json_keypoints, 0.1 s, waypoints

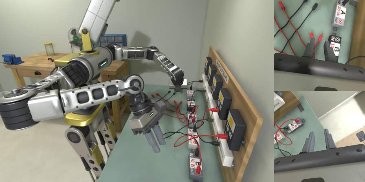R 453 -379 1084, 44 -17 -88, -36 -93 0, 27. L 509 266 961, 9 58 -81, 99 0 11, 27. Base. Camera 491 -785 1474, -22 87 -44, 97 24 -3
{"right": {"points": [400.2, -359.3, 1189.6, 461.1, -357.5, 1083.6, 444.4, -401.3, 1083.7]}, "left": {"points": [498.1, 196.2, 1058.5, 532.1, 265.5, 963.7, 485.6, 265.7, 958.7]}, "base": [0.0, 0.0, 0.000]}

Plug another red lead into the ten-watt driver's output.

{"right": {"points": [400.1, -359.0, 1189.7, 461.0, -357.2, 1083.7, 444.3, -401.0, 1083.7]}, "left": {"points": [506.4, 194.7, 1049.4, 531.7, 268.7, 955.5, 485.2, 265.1, 951.7]}, "base": [0.5, 0.0, -0.001]}
